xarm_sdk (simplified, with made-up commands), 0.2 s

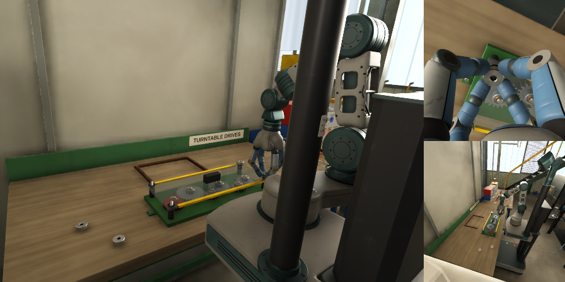R 281 -152 76, 0 0 -100, 37 93 0, 21, tips 0 -21 155, 20 0 155, 0 19 155, -21 0 155. Base. Camera -290 505 443, 77 -56 -30, -57 -82 6
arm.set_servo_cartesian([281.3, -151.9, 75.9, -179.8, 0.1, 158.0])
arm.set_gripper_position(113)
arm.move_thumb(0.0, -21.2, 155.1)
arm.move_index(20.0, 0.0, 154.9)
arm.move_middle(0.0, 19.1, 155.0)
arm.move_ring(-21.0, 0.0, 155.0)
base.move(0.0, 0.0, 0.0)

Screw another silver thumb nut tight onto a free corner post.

arm.set_servo_cartesian([282.3, -151.9, 75.8, -179.8, 0.1, 129.0])
arm.set_gripper_position(36)
arm.move_thumb(0.0, -11.4, 150.7)
arm.move_index(4.0, -2.0, 146.9)
arm.move_middle(0.0, 2.1, 145.6)
arm.move_ring(-5.0, -2.0, 147.0)
